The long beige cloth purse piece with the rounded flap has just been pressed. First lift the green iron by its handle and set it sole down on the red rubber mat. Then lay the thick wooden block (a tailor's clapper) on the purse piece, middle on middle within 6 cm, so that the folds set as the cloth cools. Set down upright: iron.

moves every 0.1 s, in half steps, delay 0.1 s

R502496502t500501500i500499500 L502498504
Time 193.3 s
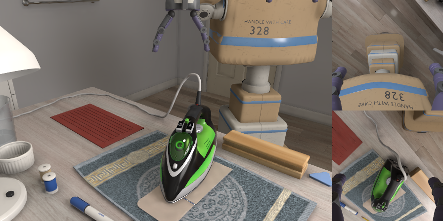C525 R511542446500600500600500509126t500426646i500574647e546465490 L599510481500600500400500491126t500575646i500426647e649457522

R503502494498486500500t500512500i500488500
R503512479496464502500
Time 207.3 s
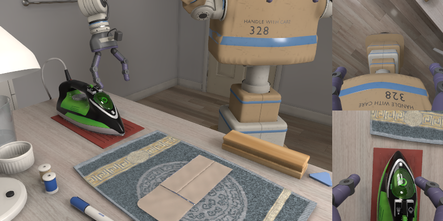C525 R465571454524595479434500425087t500448646i500551647e495483489 L599510481500600500400500491126t500575646i500426647e649457522

R621510455495500493500
R619510455497500492500
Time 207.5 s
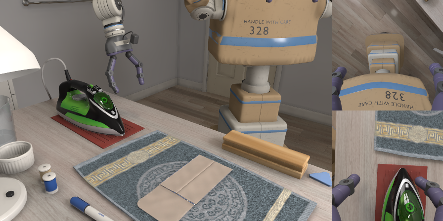C525 R478572449526594477434499424087t500448646i500551647e505481483 L599510481500600500400500491126t500575646i500426647e649457522

R619508453497498494500
R617508455495498495500
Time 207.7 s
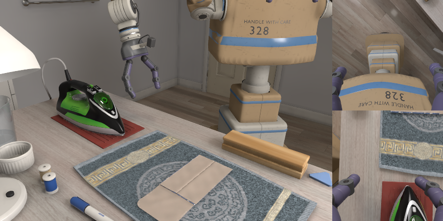C525 R490574443528593476435500424087t500448646i500551647e514481480 L599510481500600500400500491126t500575646i500426647e649457522

R619510455495498495500
R617508455495498495500
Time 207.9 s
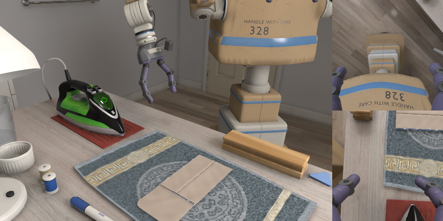C525 R503575438530592475435500424087t500448646i500551647e523481477 L599510481500600500400500491126t500575646i500426647e649457522

R617508455495500495500
R619510453495500495500
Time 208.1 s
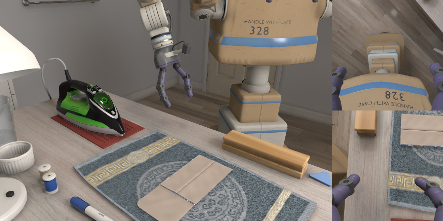C525 R516577432531591474435500424087t500448646i500551647e531482475 L599510481500600500400500491126t500575646i500426647e649457522

R617508453495500495500
R615508455495498495500e567526492
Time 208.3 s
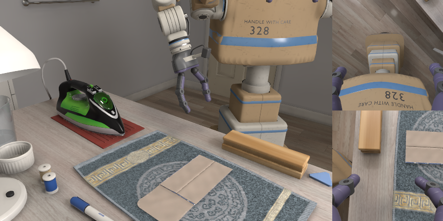C525 R528578427533590472435500424087t500448646i500551647e539483475 L599510481500600500400500491126t500575646i500426647e649457522

R619510455495498495500e566526496
R621510453495500495500
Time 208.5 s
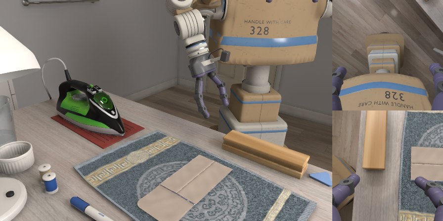C525 R541579422535589472436500423087t500448646i500551647e547486474 L599510481500600500400500491126t500575646i500426647e649457522

R617508453493500495500
R611512456493500495500
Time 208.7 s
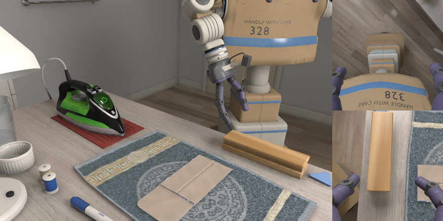C525 R554581416536588470436500423087t500448646i500551647e553488474 L599510481500600500400500491126t500575646i500426647e649457522

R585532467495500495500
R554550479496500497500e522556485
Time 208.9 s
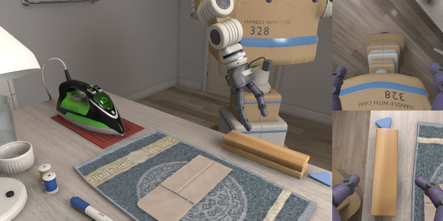C525 R564584412538587469436501423087t500448646i500551647e557492474 L599510482500600500400500491126t500575646i500426647e649457522

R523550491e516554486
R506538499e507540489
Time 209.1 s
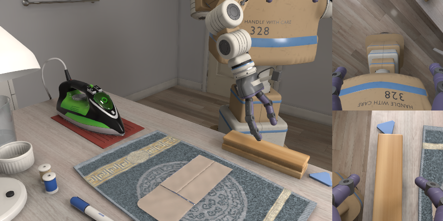C525 R567590410539587469436500423087t500448646i500551647e559498473 L599510481500600500400500491126t500575646i500426647e649457522

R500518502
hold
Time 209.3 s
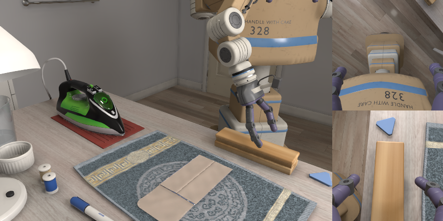C525 R567593410539587468436500423087t500448646i500551647e560500472 L599510481500600500400500491126t500575646i500426647e649457522

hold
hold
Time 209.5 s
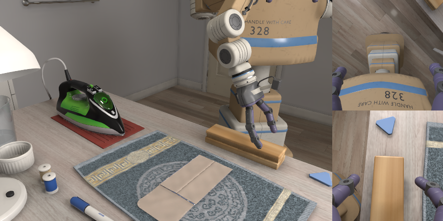C525 R567593410538587468436500423087t500448646i500551647e560500472 L599510482500600500400500491126t500575646i500426647e649457522

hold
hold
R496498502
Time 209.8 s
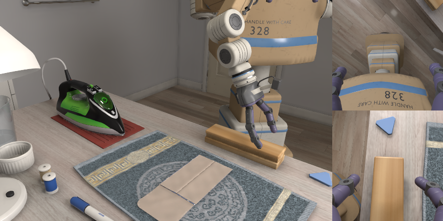C525 R567593410538587468436500423087t500448646i500551647e560500472 L599510481500600500400500491126t500575646i500426647e649457522

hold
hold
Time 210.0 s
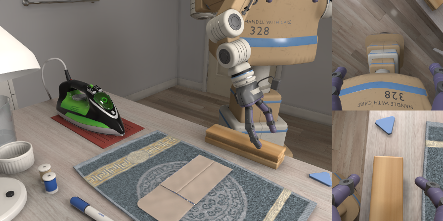C525 R566593410538587468436500423087t500448646i500551647e559500472 L599510481500600500400500491126t500575646i500426647e649457522

hold
R484498516
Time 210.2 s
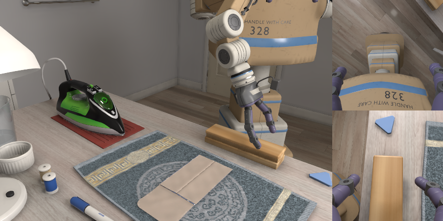C525 R566593410538587468436500423087t500448646i500551647e559500472 L599510481500600500400500491126t500575646i500426647e649457522

R466500533t500503500i500499500
R453506542t500508500i500492500
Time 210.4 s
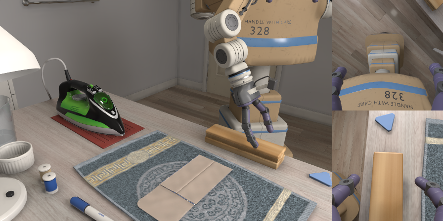C525 R562593413538587468436500423086t500448646i500551647e559499472 L599510481500600500400500491126t500575646i500426647e649457522

R451514544t500506500i500495500
R464530533t500503500i500495500
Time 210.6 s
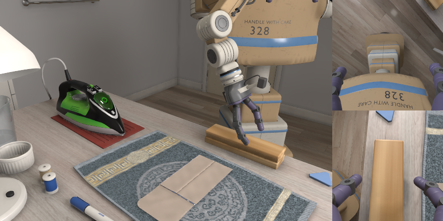C525 R557595418538586468436500423076t500454646i500547647e557499471 L599510482500600500400500491126t500575646i500426647e649457522

R480542519i500496500
R495540509
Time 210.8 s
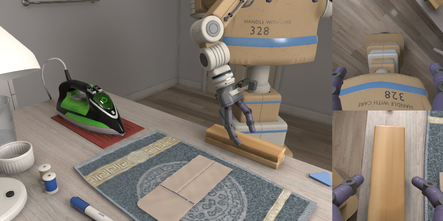C525 R555600420539587468436500423074t500454646i500545647e556503470 L598510482500600500400500491126t500575646i500426647e649457522

R500526504t500502500i500498500
R502510504i500495500
